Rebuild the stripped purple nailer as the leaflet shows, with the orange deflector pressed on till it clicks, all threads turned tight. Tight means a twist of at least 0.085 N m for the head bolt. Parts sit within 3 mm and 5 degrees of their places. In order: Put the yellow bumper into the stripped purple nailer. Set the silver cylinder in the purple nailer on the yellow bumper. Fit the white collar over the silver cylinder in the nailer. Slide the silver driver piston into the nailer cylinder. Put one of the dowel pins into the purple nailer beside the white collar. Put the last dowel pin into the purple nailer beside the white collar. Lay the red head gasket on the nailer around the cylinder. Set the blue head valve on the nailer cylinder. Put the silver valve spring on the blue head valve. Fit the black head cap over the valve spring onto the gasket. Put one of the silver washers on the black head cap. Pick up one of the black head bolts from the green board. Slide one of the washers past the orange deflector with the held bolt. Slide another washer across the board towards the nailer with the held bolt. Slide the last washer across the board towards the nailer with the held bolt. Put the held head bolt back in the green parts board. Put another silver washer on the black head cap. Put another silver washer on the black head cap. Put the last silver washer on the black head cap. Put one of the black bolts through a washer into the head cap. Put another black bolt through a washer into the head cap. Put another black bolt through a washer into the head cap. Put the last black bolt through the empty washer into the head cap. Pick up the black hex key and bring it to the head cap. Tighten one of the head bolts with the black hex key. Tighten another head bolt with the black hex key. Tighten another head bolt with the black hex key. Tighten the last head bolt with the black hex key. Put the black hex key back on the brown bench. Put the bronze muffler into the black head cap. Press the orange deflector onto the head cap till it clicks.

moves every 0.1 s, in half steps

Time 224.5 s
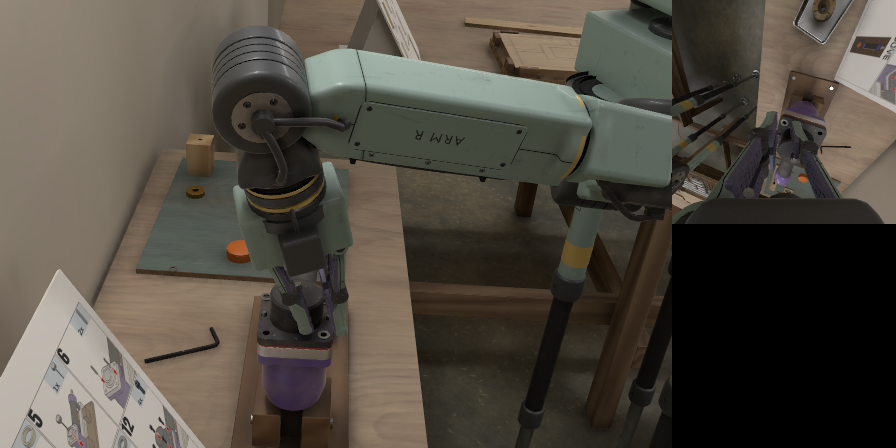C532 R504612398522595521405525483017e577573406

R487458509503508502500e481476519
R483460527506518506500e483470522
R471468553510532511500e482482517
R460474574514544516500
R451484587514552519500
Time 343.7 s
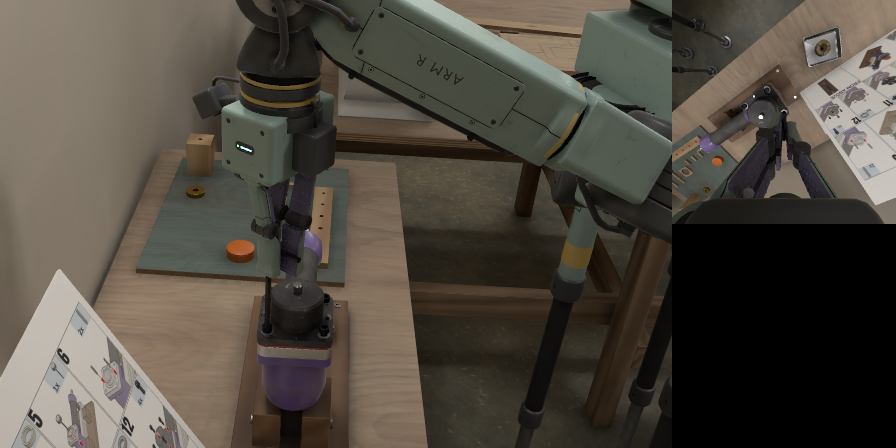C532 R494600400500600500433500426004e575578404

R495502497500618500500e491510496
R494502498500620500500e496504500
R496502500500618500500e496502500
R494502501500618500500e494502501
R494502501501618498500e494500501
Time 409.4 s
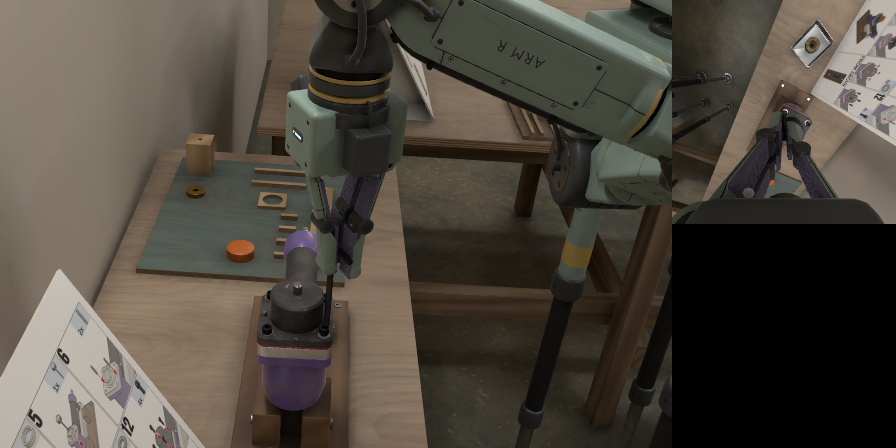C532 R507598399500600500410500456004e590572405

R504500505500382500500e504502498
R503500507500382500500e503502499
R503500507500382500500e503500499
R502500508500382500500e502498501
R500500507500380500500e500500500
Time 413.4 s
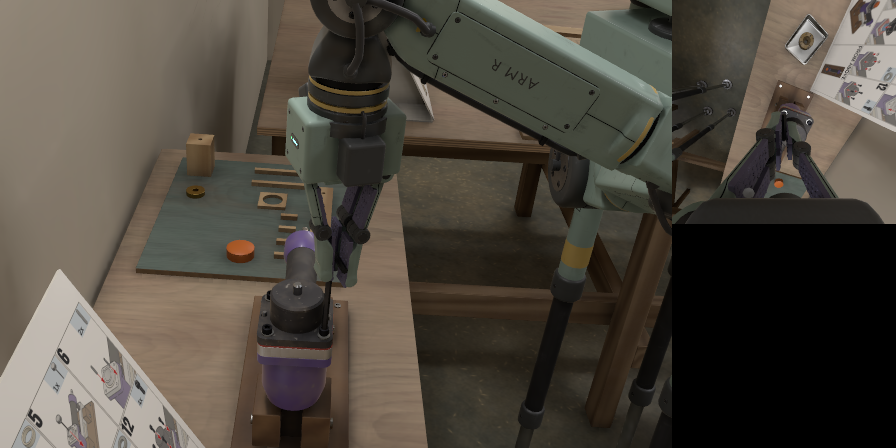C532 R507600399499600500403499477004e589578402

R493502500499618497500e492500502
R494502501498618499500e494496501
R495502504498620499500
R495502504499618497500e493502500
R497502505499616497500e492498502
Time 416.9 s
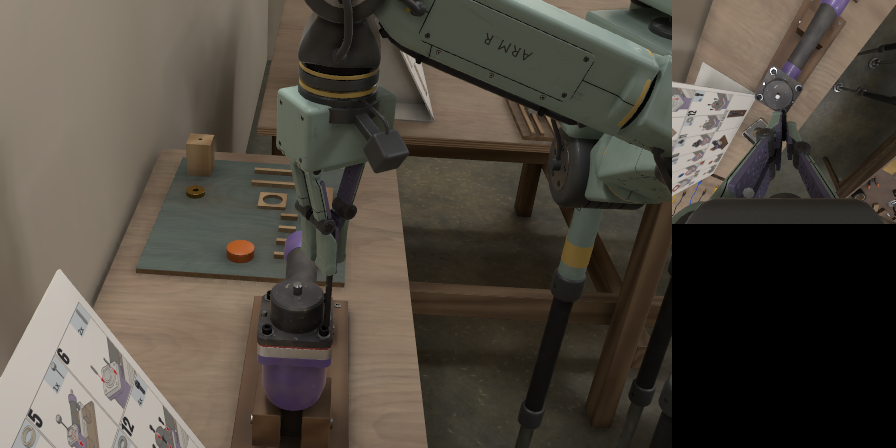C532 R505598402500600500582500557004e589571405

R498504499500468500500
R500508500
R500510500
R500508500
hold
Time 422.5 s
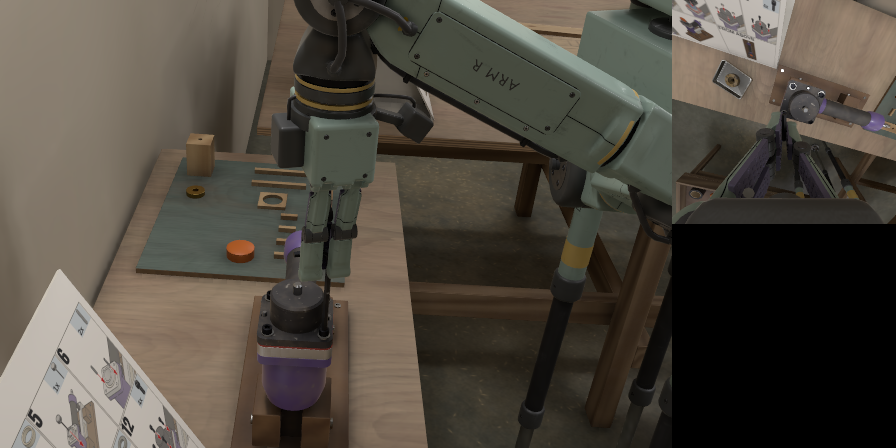C532 R504600401500600500478500598004e585579402

R500490500502492501500
R501488498500464500500
R501492498500444500500
R502498497500418500500
R503500495502394501500e520470513
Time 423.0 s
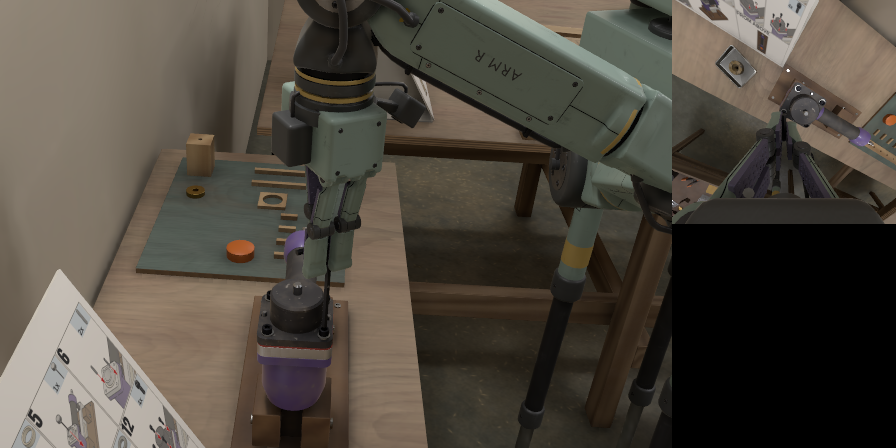C532 R504598400500600500452500588004e586576403

R506500494500384500500e517474511
R507498497500380500500e515478510
R506500499500382500500e512486508
R507500500502382501500e511496502
R507500500502382501500e505506496
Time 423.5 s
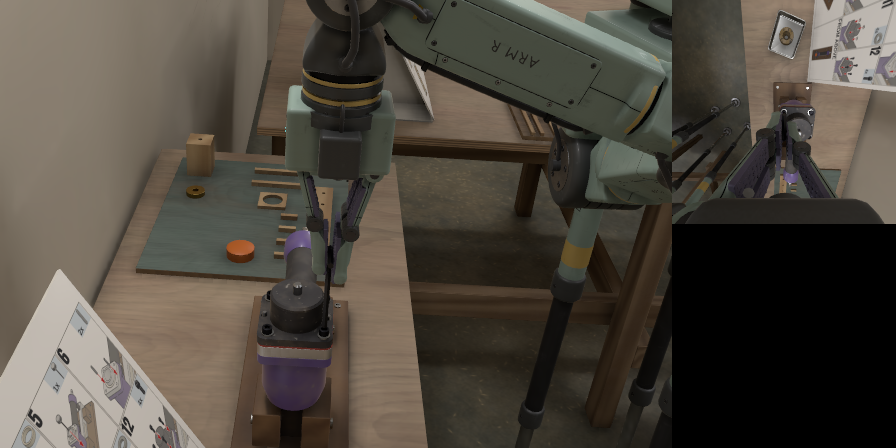C532 R506598399500600500401500489004e590571405

R506500502500382500500e505506496
R505500503500382500500e502506497
R504500505500382500500e504498500
R503500507500380500500e504498500
R503500507500380500500e501502498
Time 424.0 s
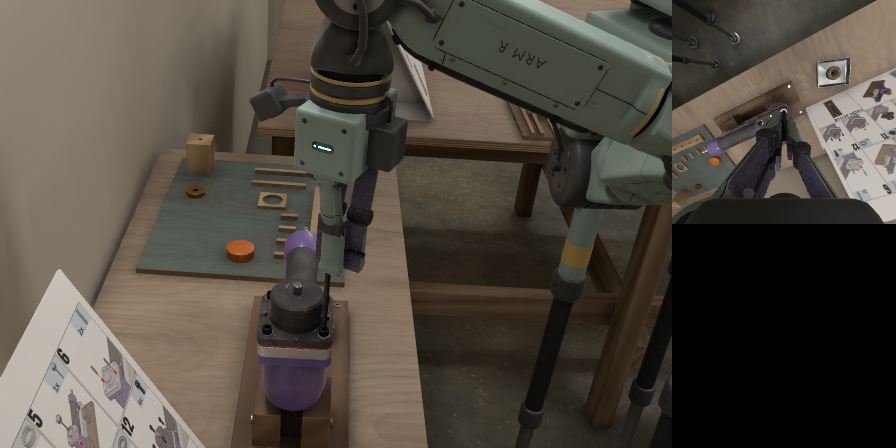C532 R507598400500600500464500407004e591572405

R501500506502382501500e500500500
R498500506503382499500e497504498
R498500506501382498500e497498501
R496500507500380500500e496500500
R495500504500380500500e498496503
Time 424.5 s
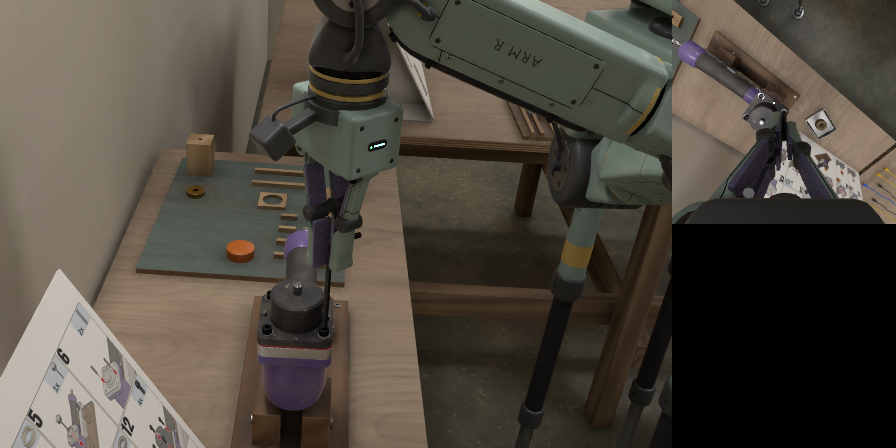C532 R507598402500600500567500426004e591572405

R495500504500382500500e494500501
R493500503500382500500e495494504
R492500502500382500500e494498501
R493498500500382500500e495494504
R494500498500388500500e497492505
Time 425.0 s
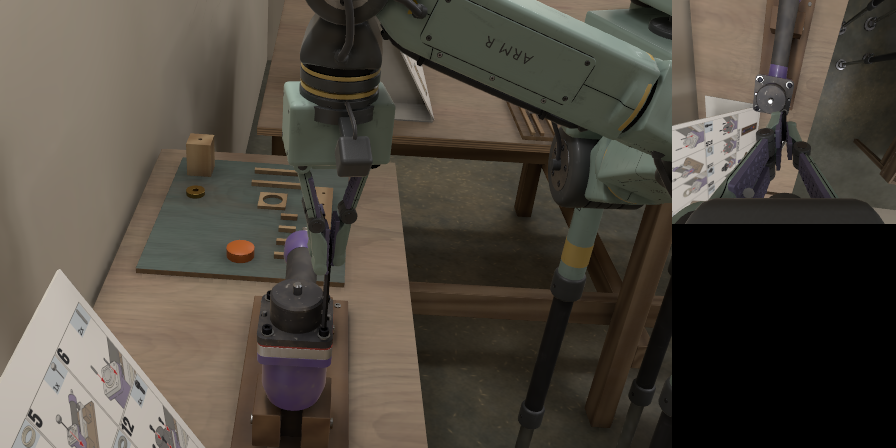C532 R505598403500600500597500526004e589571405

R497500498500412500500e494506498
R497500498500440500500e494512494
R498504499500470500500
R500508500500490500500
R501510498
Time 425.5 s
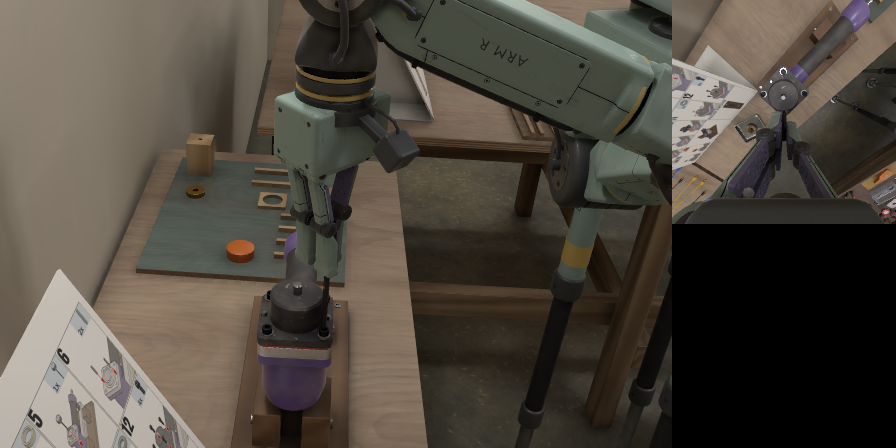C532 R505599402500600500573500568004e588572405

R501508498
R500506500
hold
hold
R502502501500528500500
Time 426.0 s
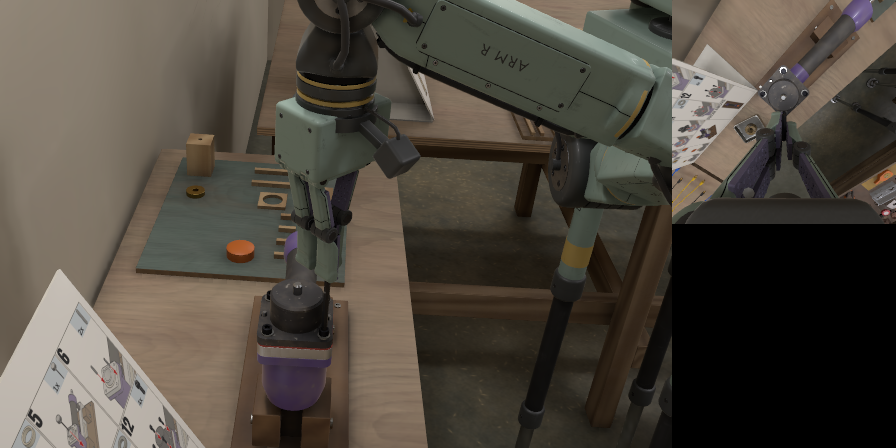C532 R505600402500600500575500566004e589572405

R503502502500560500500
R503502502500590500500
R506502502500610500500
R506502502500616500500e500516493
R506502499500616500500e504504498
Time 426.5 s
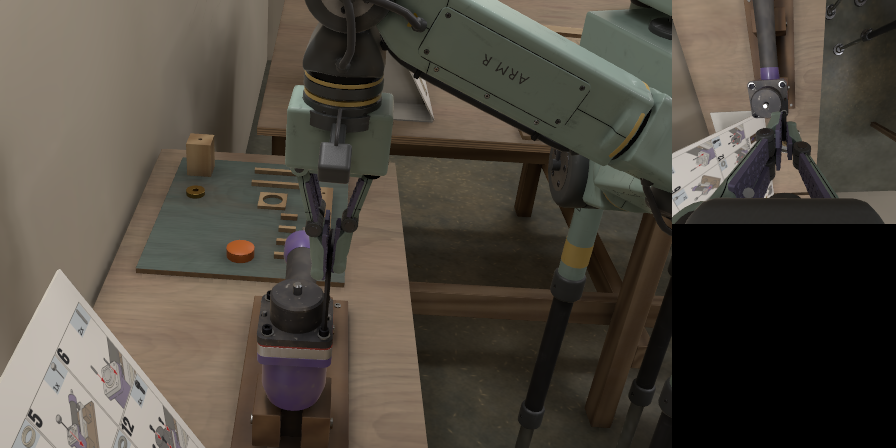C532 R506600403500600499598500482004e588577402

R506502499501616498500e507498500
R505502496501620498500e504502498
R505502496500618500500e506502499
R503502495500618500500e504506498
R502502494500618500500e503500499
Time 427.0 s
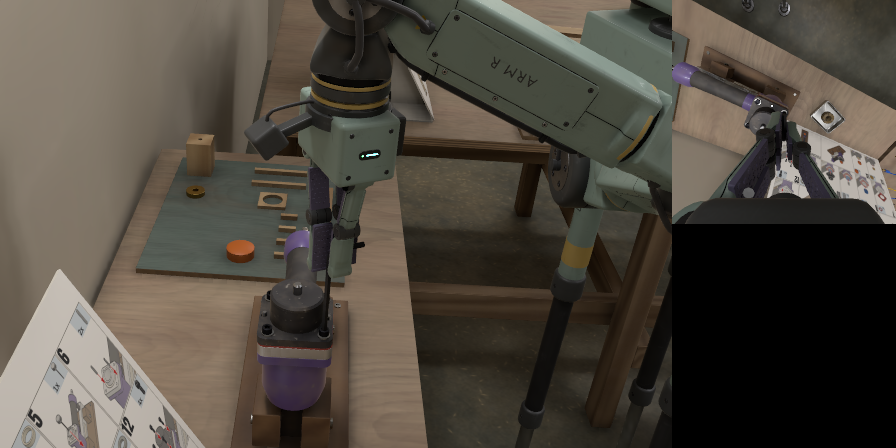C532 R508600401500600500530500405004e589578402

R500502493500620500500e498502499
R499502494500618500500e500500500
R497502493500618500500e498502499
R496502495500620500500e497498501
R496502495500620500500e496502500
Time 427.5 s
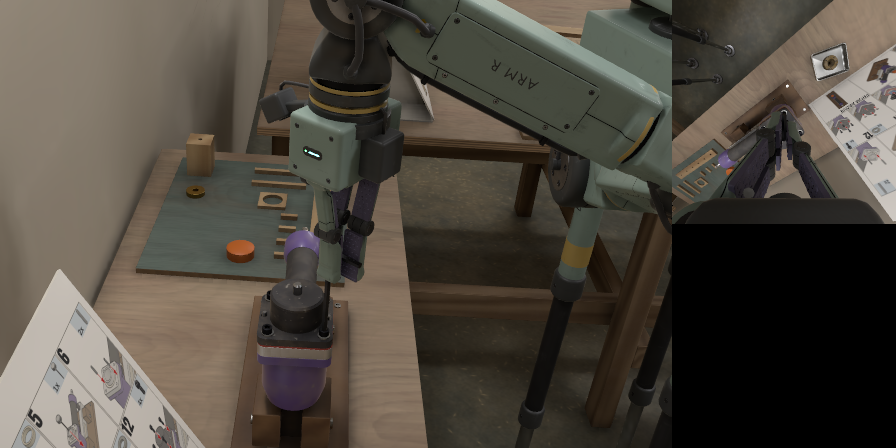C532 R507600400500600500429500430004e589577402

R495502497500618500500e497502501
R492502497500616500500e492508497
R493502500500618500500e494498501
R493502500500616500500e493502500
R493502503500618500500e496496502
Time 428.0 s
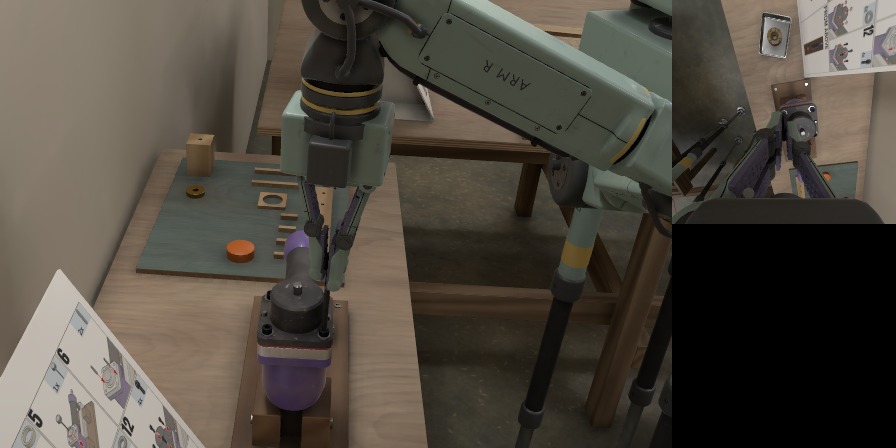C532 R506600399500600500402500519004e587578402

R493502503500620500500
R494502506500620500500e491512496
R494502506500616500500e497500501
R497502505500600500500e497498501
R498502503500574500500
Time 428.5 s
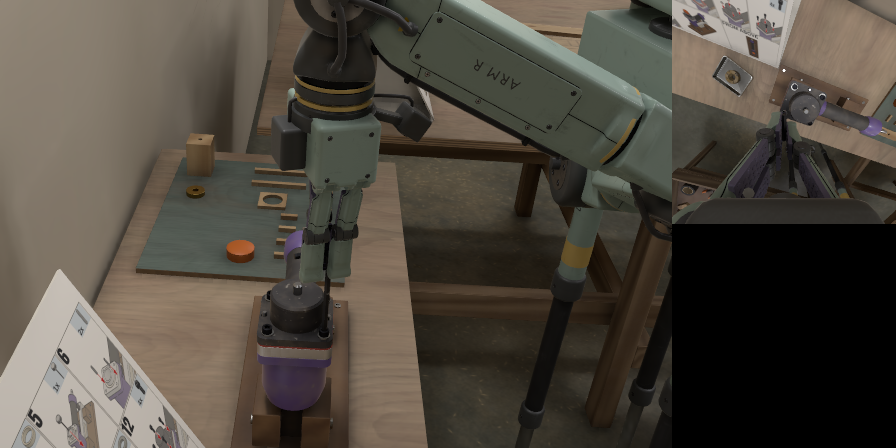C532 R504600400500600499474501596004e586578402

R499496502502532501500
R500490500502492501500
R501488498500462500500
R501492498500444500500
R500498496500418500500
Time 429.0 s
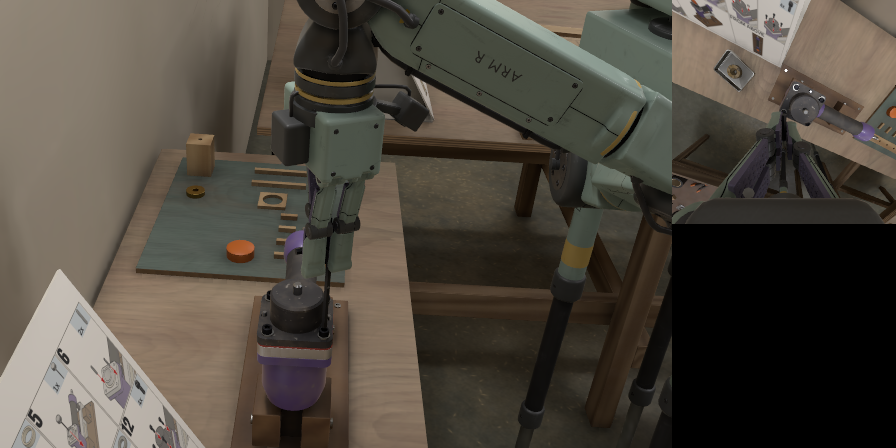C532 R504599400500600500452500588004e586577403

R503500495500396500500
R506500494500386500500
R507500497502382501500
R508500498500380500500e512492503
R507500500500380500500e509498501
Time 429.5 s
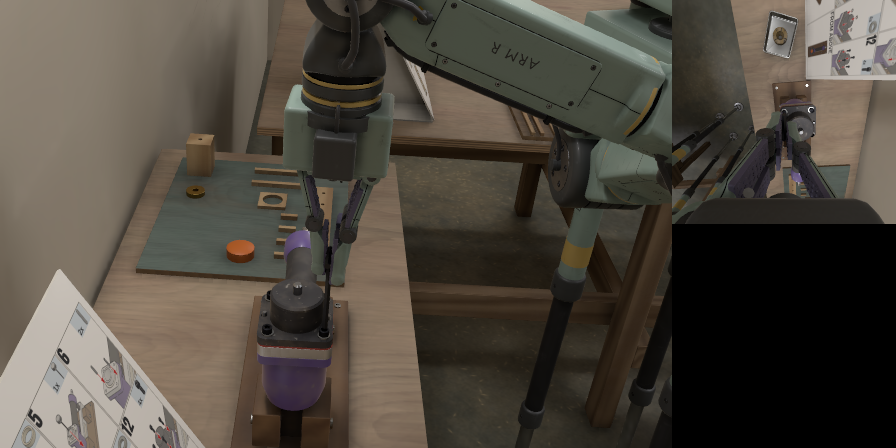C532 R506599399500600500400500499004e589571405

R506500502500382500500e505506496
R506500502500384500500e504504498
R505500503500382500500e504504498
R504500505500382500500e502506497
R503500507502382501500e504498500
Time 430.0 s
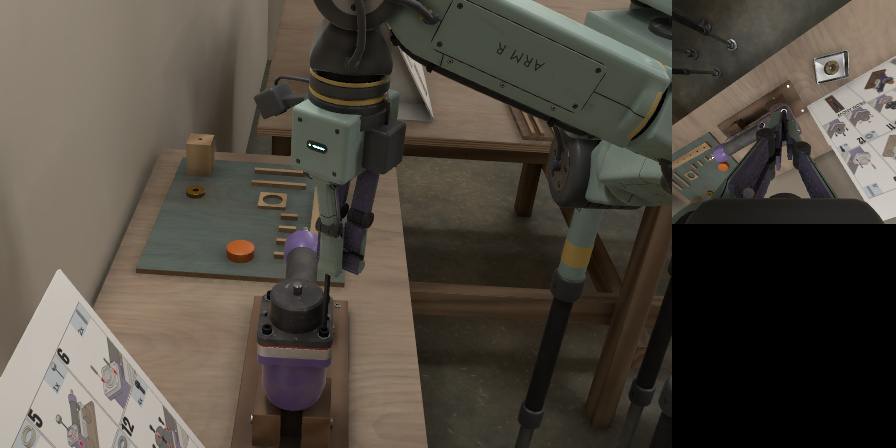C532 R507599400500600500455500411004e591572404

R503500507502382501500e503500499
R501498506500382500500e502496501
R498500506500382500500e498502499
R498500506500382500500e499498502
R497500505502382501500e496502500
